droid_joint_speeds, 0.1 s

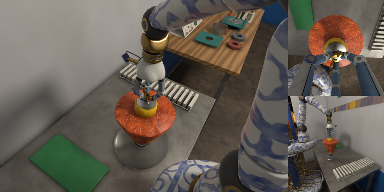R joints 15 7 -13 120 2 52 89, 379 -160 321, 1 0 -100, -47 -88 -1, 18, tips 0 -18 147, 14 8 146, -15 7 146. Torso joints 591. Base. Camera 182 244 767, 32 -63 -71, -85 -52 7

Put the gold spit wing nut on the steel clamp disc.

[0.02, -0.03, -0.02, 0.00, -0.01, 0.03, -0.04, 0.86, 0.000, 0.000, 0.000, 0.012, 0.010, 0.002, -0.011, -0.001, 0.000, 0.000, 0.000, 0.000, 0.00]
